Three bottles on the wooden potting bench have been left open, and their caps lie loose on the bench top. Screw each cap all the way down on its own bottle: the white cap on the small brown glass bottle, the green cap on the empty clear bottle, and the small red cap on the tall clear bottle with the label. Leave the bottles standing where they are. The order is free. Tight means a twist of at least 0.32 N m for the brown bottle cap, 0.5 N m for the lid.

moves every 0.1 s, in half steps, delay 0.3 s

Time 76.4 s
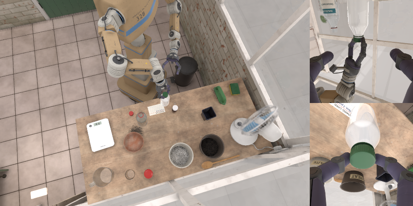C572 R520796355526594479565499576029t500479645i500524646e455705366 L533805407482500402598500482087t500553646i500448646e541776527

R481536434e501538497
R487542460e512542501
R493538481e514530502
R498524496e513520500
R497512504
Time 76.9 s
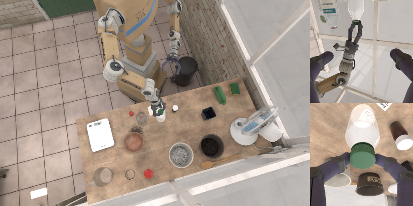C572 R512807330526594479565499576029t500479645i500524646e449714364 L533805407482500402598500482087t500553646i500448646e541776527

hold
R500496504t500517493i500473489
Rt500499500i500499500
Rt500498500i500502500
Rt500497500i500504500
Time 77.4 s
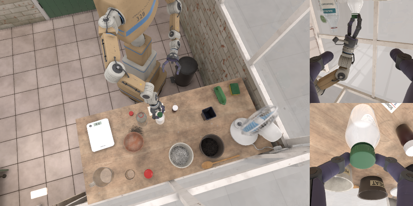C572 R512812328526594478565499576029t500478645i500524646e449719364 L533805407482500402598500482087t500553646i500448646e541776527

Rt500490500i500510500
Rt500486500i500512500
Rt500490500i500507500
Rt500496500
hold
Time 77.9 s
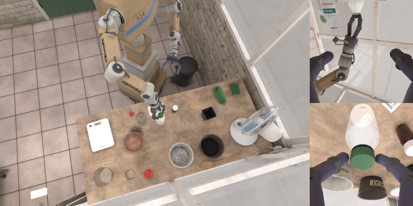C572 R512812328526594478565500576040t500473645i500529646e450719364 L533805407482500402598500482087t500553646i500448646e541776527

hold
hold
hold
hold
hold
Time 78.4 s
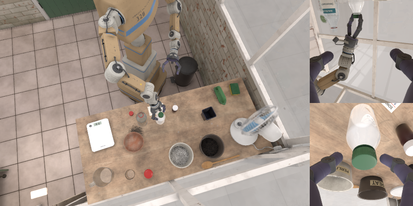C572 R512812328526594478565500576056t500463645i500536646e450719364 L533805407482500402598500482087t500553646i500448646e541776527

hold
hold
hold
hold
hold
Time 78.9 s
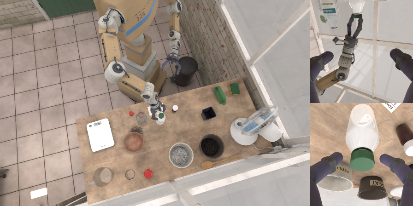C572 R512812328526594478565500576056t500463645i500536646e450719364 L533805407482500402598500482087t500553646i500448646e541776527

hold
hold
hold
hold
hold
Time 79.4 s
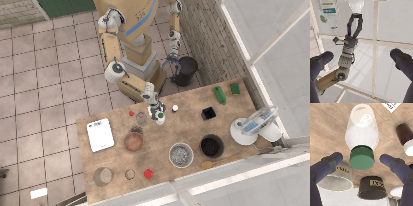C572 R512812328526594478565500576056t500463645i500536646e450719364 L533805407482500402598500482087t500553646i500448646e541776527

R495484507
R488468512t500509499i500487498
R475452526498496501500t500503500i500496500
R462448541500492500500t500512498i500482496
R445458561500484500500t500498501i500503501
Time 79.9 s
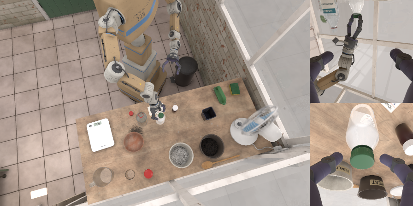C572 R512811328526594478565499576056t500464645i500536646e449718363 L533805407482500402598500482087t500553646i500448646e541776527

R430474575501478502500
R417484588501474502500
R408494590500470500500
R407514569500468500500
R408536539503468501500
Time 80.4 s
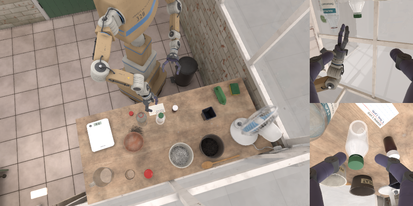C572 R499801342529594481555500583046t500468646i500530646e432714363 L533805407482500402598500482087t500553646i500448646e541776527

R411560506503468501500
R413578478503468501500
R412590463500468500500
R412592457500470500500
R418582460497472499500
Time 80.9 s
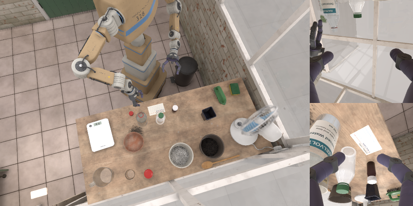C572 R475811352533594490530500595049t500467646i500532646e406720370 L533805407482500402598500482087t500553646i500448646e541776527

R428572467497474499500
R446552477498482501500
R467532487498488501500
R485514496
R496502500
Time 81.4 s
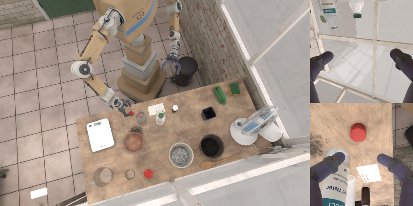C572 R456832343534594498506499600049t500467646i500532646e405723370 L533805407482500402598500482087t500553646i500448646e541776527

R499496503
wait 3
R501496502
hold
R502496504
hold
